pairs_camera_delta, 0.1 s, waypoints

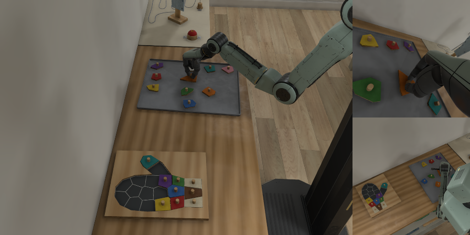R 70 -206 1668, -2 70 71, -65 -55 52, 1, tips 19 42 148, 21 70 150, 8 53 87, -13 49 77. Base. Camera 1046, 1 -72 -70

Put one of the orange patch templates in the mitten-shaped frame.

position x=-1 y=-8 z=-10 grip=+1 thumb thumb_x=+0 thumb_y=+3 thumb_z=-1 index index_x=+0 index_y=-2 index_z=-1 middle middle_x=+0 middle_y=+0 middle_z=-2 ring ring_x=+0 ring_y=+0 ring_z=-2 | base forward=+0 left=+0 turn_left=+0.0
